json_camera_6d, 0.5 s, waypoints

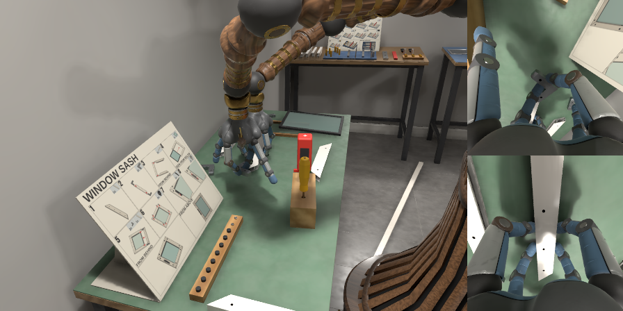R 92 -14 1397, 7 88 48, 55 37 -75, 51, tips 0 -36 177, 35 3 178, 3 35 177, -34 -2 177. L 26 43 1133, 6 89 45, -67 37 -64, 13, tips 0 15 178, 127 0 172, 0 -17 178, -116 0 177. Base. Camera 653, -6 -89 -46
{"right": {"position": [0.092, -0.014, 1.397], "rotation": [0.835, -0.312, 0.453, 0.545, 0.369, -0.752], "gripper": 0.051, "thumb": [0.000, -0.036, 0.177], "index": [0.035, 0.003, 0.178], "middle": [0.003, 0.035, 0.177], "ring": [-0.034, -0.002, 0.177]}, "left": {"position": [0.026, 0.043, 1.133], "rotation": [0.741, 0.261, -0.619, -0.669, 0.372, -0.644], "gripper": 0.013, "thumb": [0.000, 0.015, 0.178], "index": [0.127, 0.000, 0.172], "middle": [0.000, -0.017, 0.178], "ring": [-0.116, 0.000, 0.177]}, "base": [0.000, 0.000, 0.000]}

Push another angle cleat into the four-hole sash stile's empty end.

{"right": {"position": [0.092, -0.014, 1.398], "rotation": [0.835, -0.318, 0.448, 0.545, 0.377, -0.749], "gripper": 0.036, "thumb": [0.002, -0.023, 0.172], "index": [0.016, -0.011, 0.168], "middle": [-0.011, 0.018, 0.169], "ring": [-0.019, 0.011, 0.170]}, "left": {"position": [0.020, 0.067, 1.202], "rotation": [0.971, 0.059, -0.231, -0.232, 0.456, -0.859], "gripper": 0.000, "thumb": [0.000, 0.002, 0.171], "index": [0.130, 0.000, 0.170], "middle": [0.000, 0.002, 0.167], "ring": [-0.116, 0.000, 0.177]}, "base": [0.000, 0.000, 0.000]}
